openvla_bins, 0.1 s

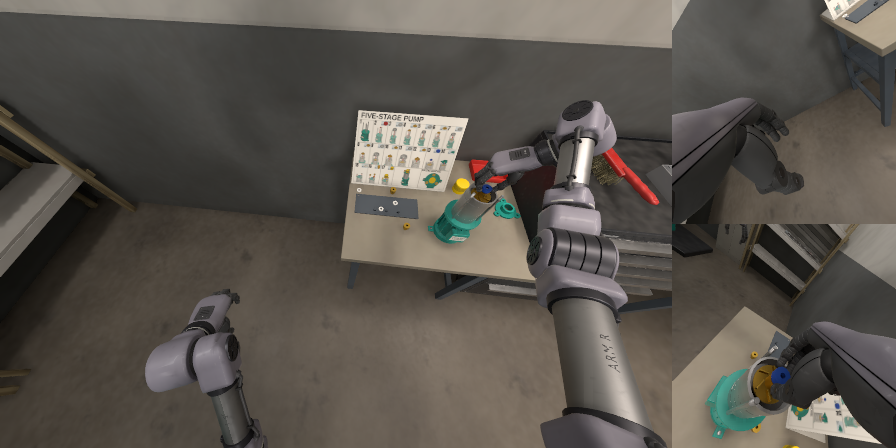R 456 -109 674, -1 48 88, -97 -20 10, 22, tips 15 29 124, 22 69 125, 5 64 125, -11 40 66, -27 37 59. L -286 251 615, -5 51 86, 12 86 -50, 59, tips 15 -10 125, 24 -84 126, 5 -84 125, -14 -85 122, -36 -84 109. Base. Camera 1574, 0 -49 -87

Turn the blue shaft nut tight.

128 128 128 129 138 146 5 129 137 123 128 123 126 128 123 126 128 128 128 128 128 127 128 128 128 128 128 128 159 128 128 128 128 128 128 128 128 128 128 128 128 128 128 128 128 128 128
